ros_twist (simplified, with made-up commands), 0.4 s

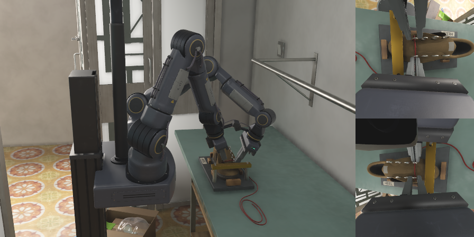R 387 6 901, 35 32 -88, 9 -95 -31, 13. L 454 13 874, -39 25 -89, 11 97 22, 2. Base. Camera -24 -1472 1535, 14 94 -30, 99 -15 0

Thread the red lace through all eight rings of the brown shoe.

right_twist: {linear: {x: -0.045, y: -0.007, z: 0.005}, angular: {x: 0.00, y: 0.00, z: 0.04}}
right_gripper: {position: 0.013}
left_twist: {linear: {x: 0.000, y: 0.000, z: 0.000}, angular: {x: 0.00, y: 0.00, z: 0.00}}
left_gripper: {position: 0.000}
cmd_vel: {linear: {x: 0.000, y: 0.000}, angular: {z: 0.000}}
